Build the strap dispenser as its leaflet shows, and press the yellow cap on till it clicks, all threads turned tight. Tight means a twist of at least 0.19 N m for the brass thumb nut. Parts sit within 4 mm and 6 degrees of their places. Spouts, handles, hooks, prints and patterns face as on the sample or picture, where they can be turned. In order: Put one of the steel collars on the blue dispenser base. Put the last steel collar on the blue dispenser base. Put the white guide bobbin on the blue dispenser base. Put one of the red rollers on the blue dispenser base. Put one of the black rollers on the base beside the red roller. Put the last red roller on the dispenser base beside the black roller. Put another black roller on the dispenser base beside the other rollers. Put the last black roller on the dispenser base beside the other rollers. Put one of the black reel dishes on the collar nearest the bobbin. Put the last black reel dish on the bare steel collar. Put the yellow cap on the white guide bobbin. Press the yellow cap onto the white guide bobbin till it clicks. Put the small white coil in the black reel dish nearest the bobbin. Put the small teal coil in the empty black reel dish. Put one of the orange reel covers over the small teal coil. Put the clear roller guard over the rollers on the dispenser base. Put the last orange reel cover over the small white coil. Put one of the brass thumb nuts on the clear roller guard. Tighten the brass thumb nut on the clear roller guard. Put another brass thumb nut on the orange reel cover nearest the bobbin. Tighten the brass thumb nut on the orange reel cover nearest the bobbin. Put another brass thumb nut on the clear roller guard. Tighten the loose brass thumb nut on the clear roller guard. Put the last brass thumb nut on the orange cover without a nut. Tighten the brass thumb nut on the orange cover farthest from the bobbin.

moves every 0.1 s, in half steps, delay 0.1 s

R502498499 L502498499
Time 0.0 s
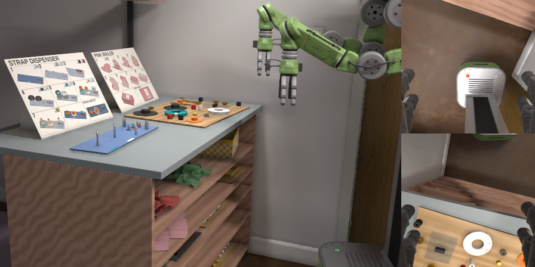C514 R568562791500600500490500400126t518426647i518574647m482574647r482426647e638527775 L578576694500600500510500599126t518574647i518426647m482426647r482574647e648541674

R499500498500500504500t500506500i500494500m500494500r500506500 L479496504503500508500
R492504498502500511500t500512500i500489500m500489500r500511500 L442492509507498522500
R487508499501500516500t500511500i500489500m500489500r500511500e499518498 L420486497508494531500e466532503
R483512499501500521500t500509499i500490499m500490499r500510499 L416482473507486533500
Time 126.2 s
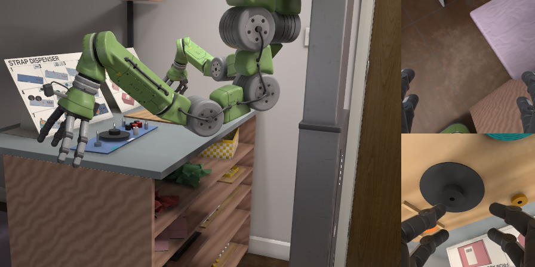C514 R465594809476589540414500449052t518466647i518534646m482533646r482466646e522550720 L416580517462591483444492582126t518574647i518426647m482426647r482574647e499566554

R510518531
R503520508
R501514497
hold
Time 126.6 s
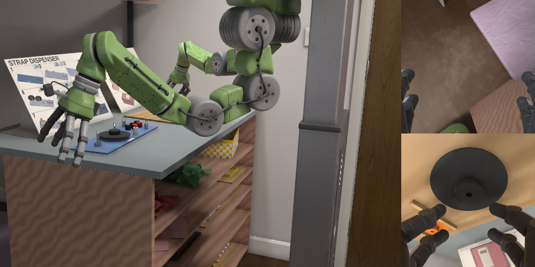C514 R467598814477588541413500451052t518466647i518534646m482533646r482466646e522548722 L416580517462591483444492582126t518574647i518426647m482426647r482574647e499566554

hold
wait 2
R501498497
R500496496
hold
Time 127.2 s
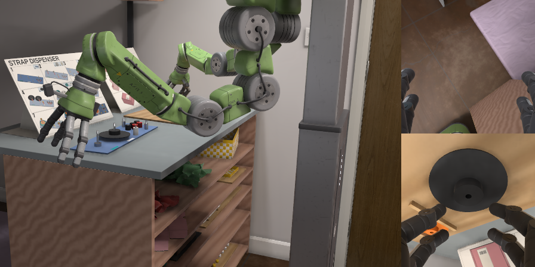C514 R466598813477588541413500451052t518466647i518534646m482533646r482466646e522549722 L416580517462591483444492582126t518574647i518426647m482426647r482574647e499566554

hold
hold
R502508496
R502516496
R502522496
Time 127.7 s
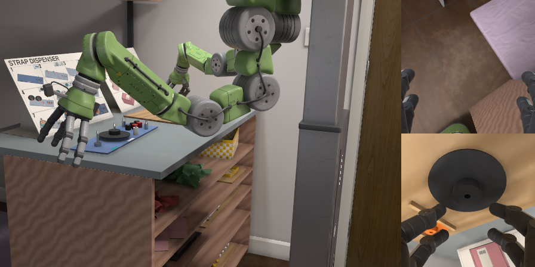C514 R466599813477588541413500451052t518466647i518534646m482533646r482466646e522549722 L416580517462591483444492582126t518574647i518426647m482426647r482574647e499566554

R502522499500502500500t500503500i500498500m500498500r500502500
R502520499t500505500i500495500m500495500r500508500
R502514499t500505500r500504500
Rt500505500i500495500m500495500r500504500
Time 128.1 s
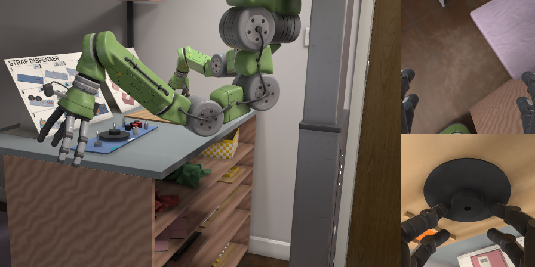C514 R466604813477588541412500452046t518469647i518531646m482531646r482470646e522550722 L416580517462591483444492582126t518574647i518426647m482426647r482574647e499566554

Rt500505500i500496500m500495500r500504500
R502498496t500505500i500496500
Rt500505500i500496500m500496500r500504500
Rt500499500i500501500m500496500r500504500
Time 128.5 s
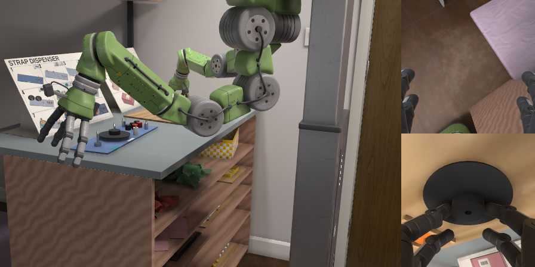C514 R466605813477588541412500452037t518474647i518528646m482525646r482474646e522550722 L416580517462591483444492582126t518574647i518426647m482426647r482574647e499566554

Rm500496500r500504500
R502500499m500496500r500504500
Rm500496500r500504500
Rm500496501r500504501
